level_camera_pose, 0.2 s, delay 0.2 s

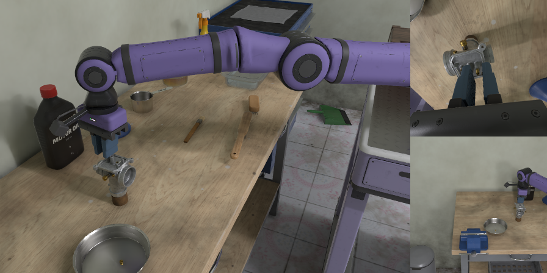R -226 466 667, -6 100 -1, -87 -4 50, 15. Camera 622, 0 55 84, 100 1 0
R444616417494600499413496550015

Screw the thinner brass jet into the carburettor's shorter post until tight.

R443616417495600499405495471015
